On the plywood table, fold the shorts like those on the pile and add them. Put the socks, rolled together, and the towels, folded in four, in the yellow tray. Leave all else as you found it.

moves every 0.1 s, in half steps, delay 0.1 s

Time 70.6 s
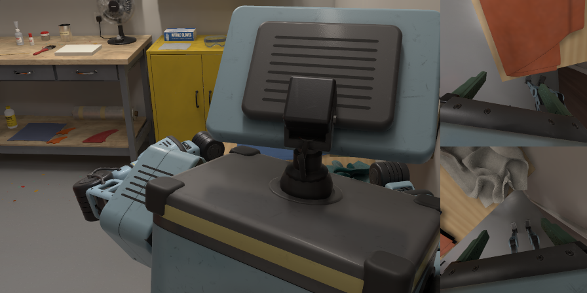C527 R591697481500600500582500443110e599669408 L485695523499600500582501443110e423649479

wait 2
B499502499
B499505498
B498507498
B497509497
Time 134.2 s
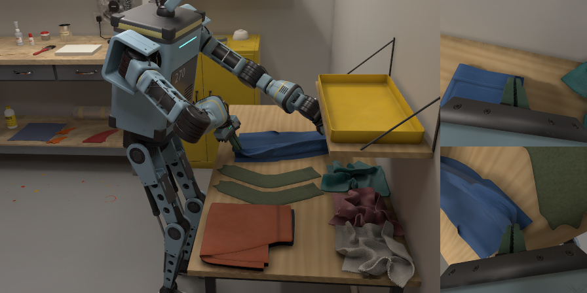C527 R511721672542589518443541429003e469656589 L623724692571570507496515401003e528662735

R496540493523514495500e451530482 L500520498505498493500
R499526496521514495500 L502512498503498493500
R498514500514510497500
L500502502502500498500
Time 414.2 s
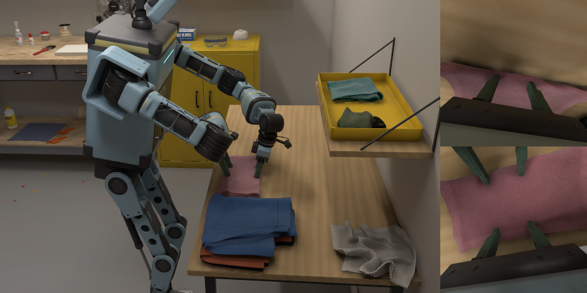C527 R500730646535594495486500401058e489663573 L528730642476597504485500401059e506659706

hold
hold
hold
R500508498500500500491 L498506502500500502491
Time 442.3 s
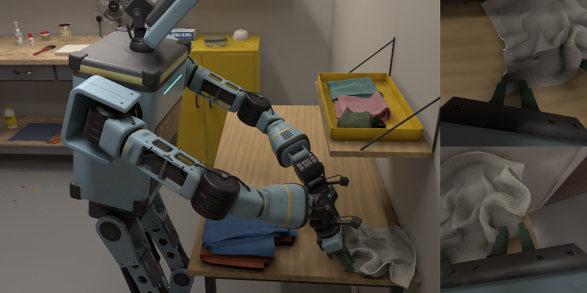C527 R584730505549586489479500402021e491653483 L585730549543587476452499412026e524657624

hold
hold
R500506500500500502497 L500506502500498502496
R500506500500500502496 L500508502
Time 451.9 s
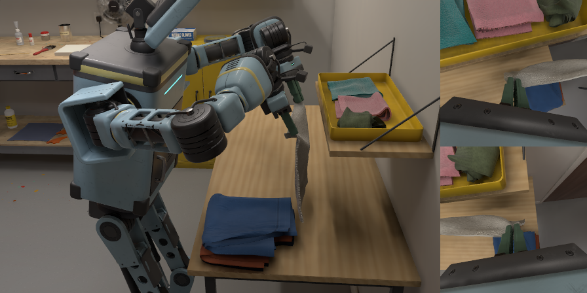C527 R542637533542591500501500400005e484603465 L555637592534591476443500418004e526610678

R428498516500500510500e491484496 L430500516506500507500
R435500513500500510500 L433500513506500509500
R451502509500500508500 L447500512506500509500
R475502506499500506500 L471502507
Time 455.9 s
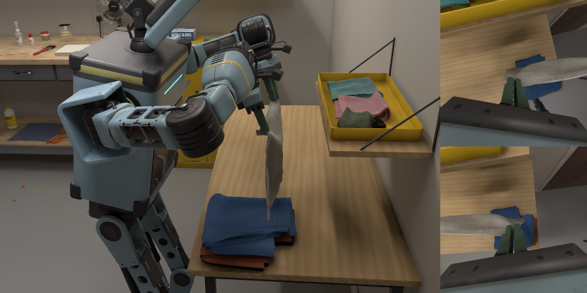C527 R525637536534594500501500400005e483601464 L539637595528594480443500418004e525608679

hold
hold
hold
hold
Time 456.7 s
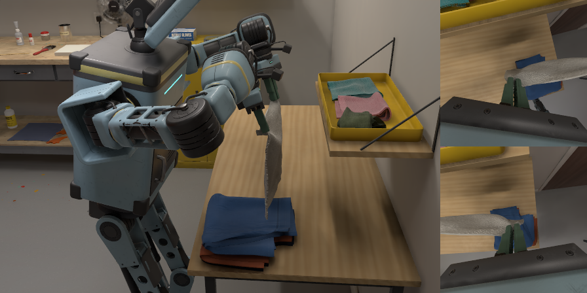C527 R525637536534594500501500400005e483601464 L539637595528594480443500418004e525608679

hold
hold
hold
hold
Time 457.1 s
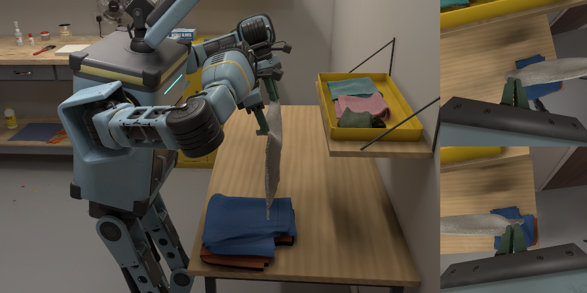C527 R525637536534594500501500400005e483601464 L539637595528594480443500418004e525608679

hold
hold
hold
hold
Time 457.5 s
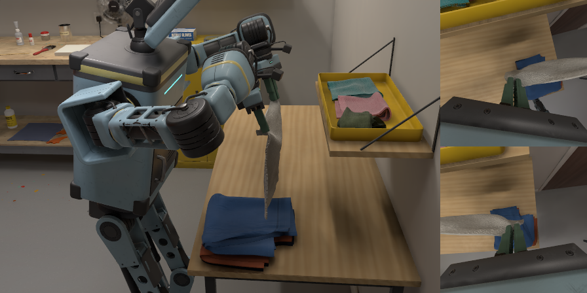C527 R525637536534594500501500400005e483601464 L539637595528594480443500418004e525608679

hold
hold
hold
hold
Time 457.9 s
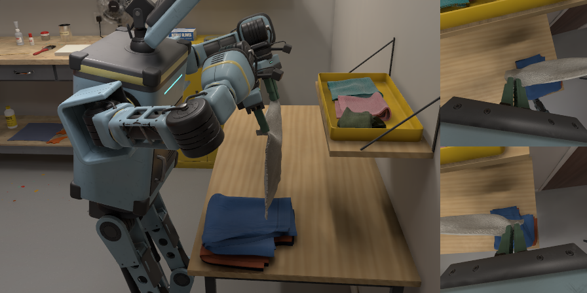C527 R525637536534594500501500400005e483601464 L539637595528594480443500418004e525608679

hold
hold
hold
hold
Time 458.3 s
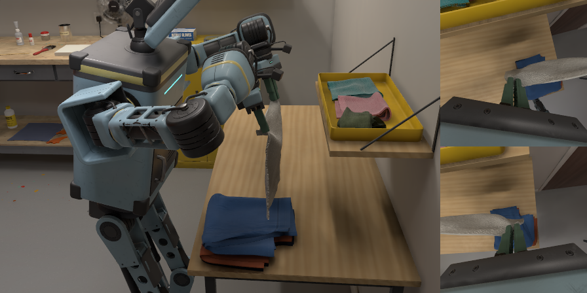C527 R525637536534594500501500400005e483601464 L539637595528594480443500418004e525608679

hold
B499501500
B495504501
B488509503
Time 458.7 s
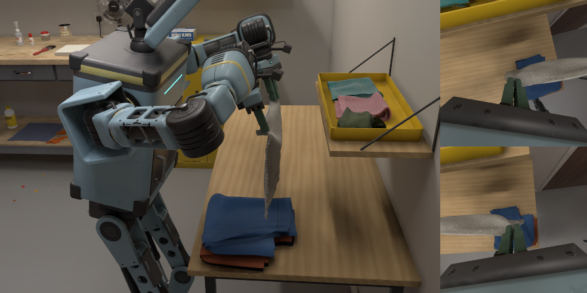C527 R525637537534594500501500400005e482601465 L539637595528594481443500418004e524608680

B481514504
B474519505
B469524506
B464528507
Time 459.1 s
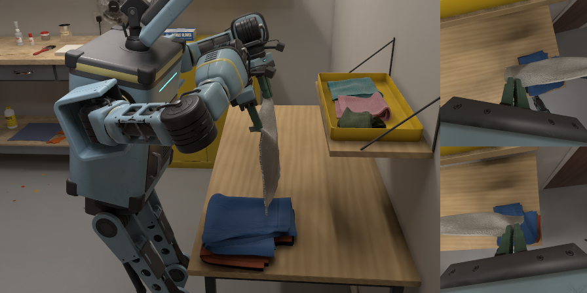C527 R519637546534594501502500400005e476601476 L531637605528594481444500417004e514608691

B460530508
B457532509
B454535510
B452536510
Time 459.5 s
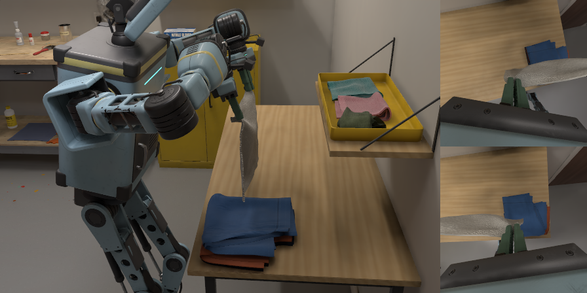C527 R505637565534594501505500400005e464601495 L516637625529594482446500416004e497608711

B451537510
B452536510
B453535509
B455534509
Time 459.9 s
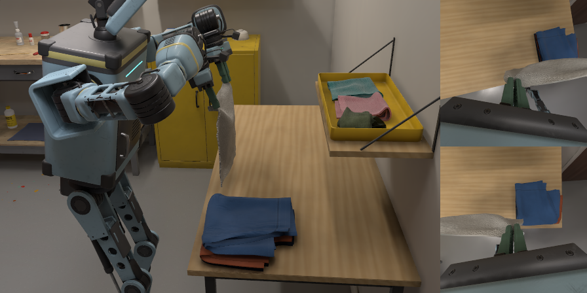C527 R488637588534594502508500400005e449601515 L497637648529594482449500414004e475608733

B458532509
B462529508
B467525507
B472521505
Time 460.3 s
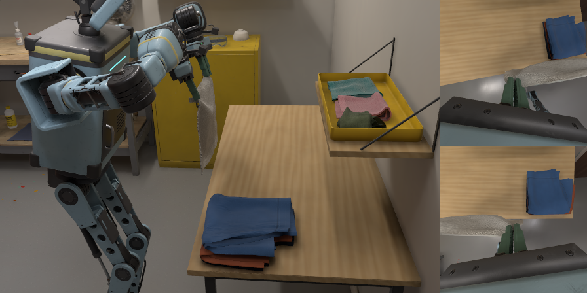C527 R473637607534594503510500401005e437601532 L481637667530594483451500413004e458608750

B478517504
B484512503
B490507502
hold
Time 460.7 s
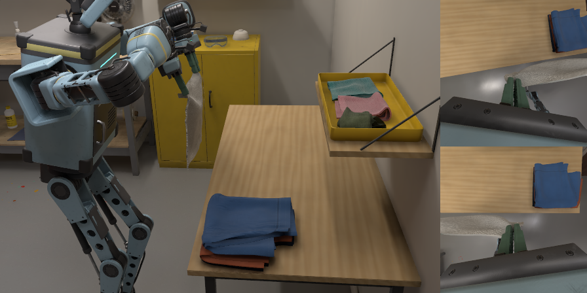C527 R465637615534594503511500401005e431601539 L472637675530594483452500412004e450608757

hold
hold
hold
hold
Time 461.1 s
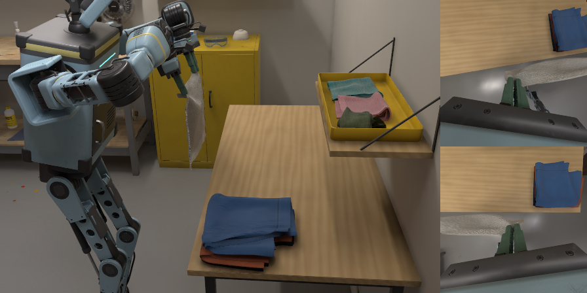C527 R466637615534594504511500401005e431601539 L473637675530594484452500412004e450608757

hold
hold
hold
hold
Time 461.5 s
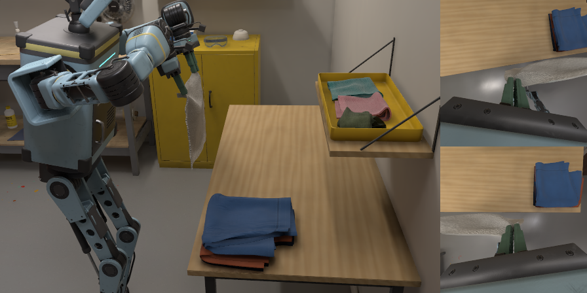C527 R465637615534594504511500401005e431601539 L472637675530594483452500412004e450608757

hold
hold
hold
hold
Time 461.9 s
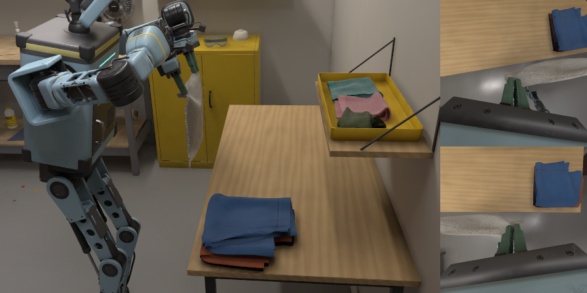C527 R465637615534594504511500401005e431601539 L472637675530594483452500412004e450608757

hold
hold
hold
hold
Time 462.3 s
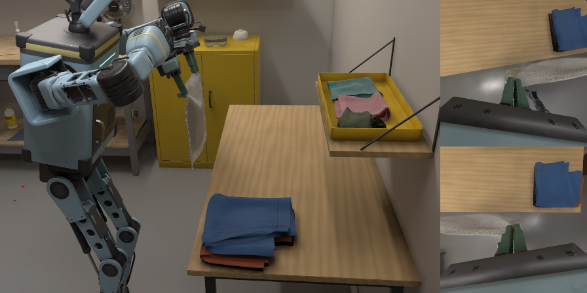C527 R465637615534594504511500401005e431601539 L472637675530594483452500412004e450608757

hold
hold
hold
hold
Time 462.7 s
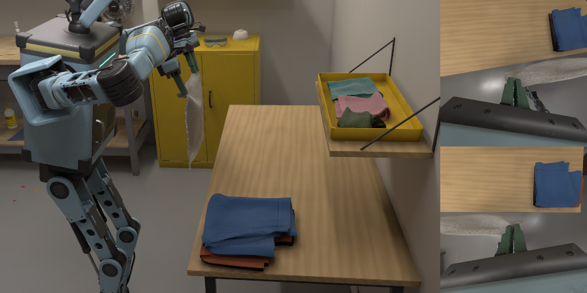C527 R465637615534594504511500401005e431601539 L472637675530594483452500412004e450608757

hold
hold
hold
hold
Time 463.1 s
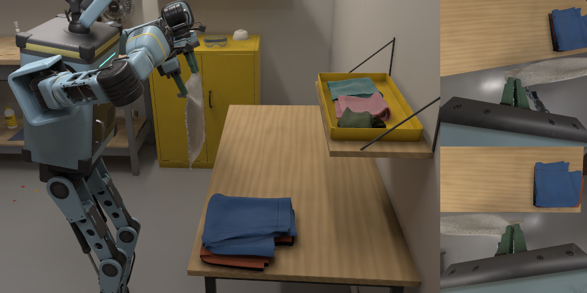C527 R465637615534594504511500401005e431601539 L472637675530594483452500412004e450608757

hold
hold
hold
hold
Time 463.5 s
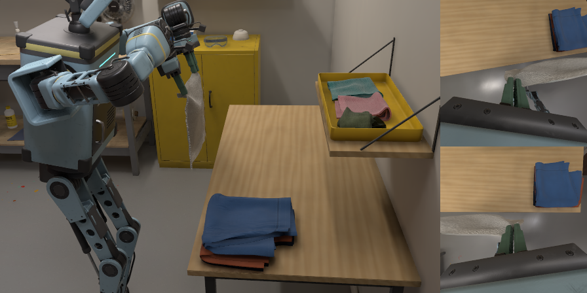C527 R465637615534594504511500401005e431601539 L472637675530594483452500412004e450608757

hold
hold
R478528503499500504500 L478528503503500503500
R457558508498500511500 L456556504504500509500
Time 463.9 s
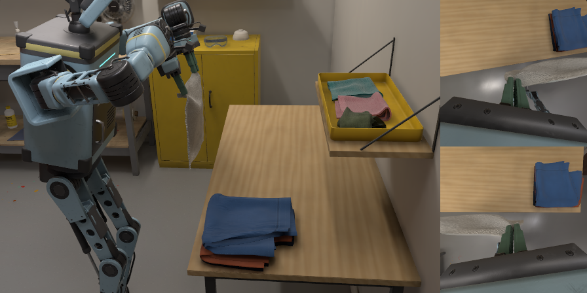C527 R465637615534594504511500401005e431601539 L472637675530594484452500412004e450609757

R451578509499500513500 L448578506507500511500
R455584508500500510500 L454586504507500511500
R468590505500500508500 L468590503504500507500
R484592502499500506500 L482590502503500505500
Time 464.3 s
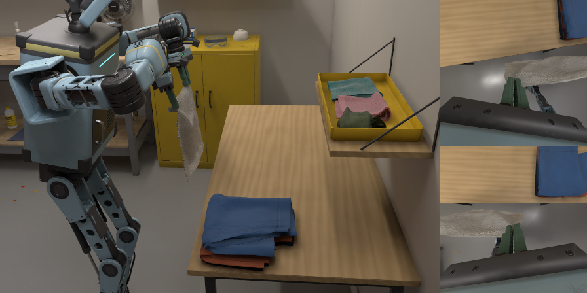C527 R455655617526596503511500401005e433611539 L462655676523597488452500412004e450617758

R490592502499498506500e504546499 L490592502503500505500e498542502
R492588502e502542500 L494588501
R494572501499500504500 L494572501501500504500
R500552500 L498552500
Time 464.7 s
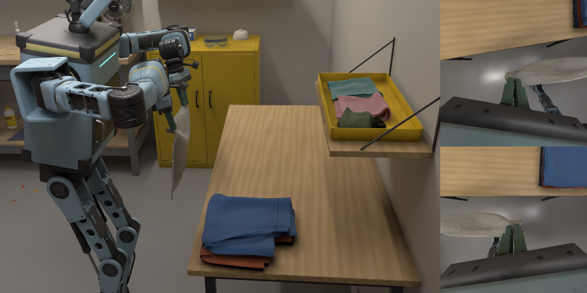C527 R453674617523597502512500401005e434620539 L460674676520597489452500412004e450626759

R522530497501500496500 L522530497497500495500
R546514494503500487500 L548514493493500487500
R570504490502500483500 L570504492493498485500
R584502489502500481500 L582502492492498483500
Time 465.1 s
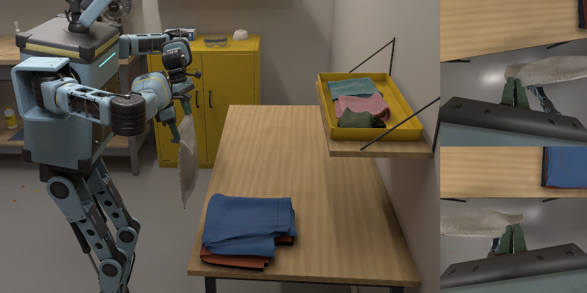C527 R459680617527596503512500401005e433623538 L466680676524596487452500412004e449629759

R586500491502500483500e500498500 L586502489493500485500
R580500490501500485500 L582500490493500487500
R578498490501500485500 L578498490493500487500e505498493
R576500491501500487500 L576498491493500487500e506498492
